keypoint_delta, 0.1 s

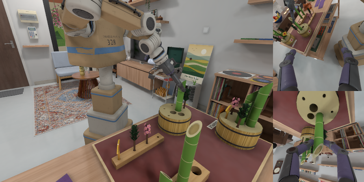R 203 208 542, 64 77 -2, 3 1 100, 22, tips 0 -19 145, 0 19 146. L 132 134 977, -14 65 -75, -83 33 45, 126, tips 0 75 146, 0 -74 147. Base. Camera 421, 1 39 92, 100 -2 0

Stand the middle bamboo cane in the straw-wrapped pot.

R500509500500500515500499486t500512495i500483493 L500500500500500500500500500 B500500500
